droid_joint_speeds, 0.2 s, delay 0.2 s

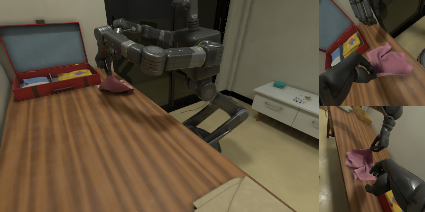R joints 108 68 -82 110 111 -63 -19, 477 -222 172, 5 9 -100, 50 86 10, 36, tips 15 21 124, 21 73 125, 4 72 125, -12 73 122, -27 75 109. L joints 102 16 -76 75 95 -79 -16, 554 -15 141, -5 18 -98, -25 95 19, 0, tips 14 -37 126, 23 -49 125, 7 -53 127, -10 -43 56, -22 -42 51. Torso joints 172. Base. Camera 577 960 471, -27 -82 -51, -95 31 0

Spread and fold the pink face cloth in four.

[-0.03, 0.00, -0.01, 0.00, -0.01, 0.02, -0.01, 0.62, 0.000, 0.000, 0.000, 0.000, 0.000, 0.000, 0.000, 0.000, 0.000, 0.000, 0.000, 0.000, 0.000, 0.000, 0.000, 0.08, 0.15, 0.10, -0.01, 0.12, -0.01, -0.04, 1.00, 0.000, 0.000, 0.000, 0.000, 0.000, 0.000, 0.000, 0.000, 0.000, 0.000, 0.000, 0.000, 0.000, 0.000, 0.000, 0.008, 0.000, 0.000, 0.00]
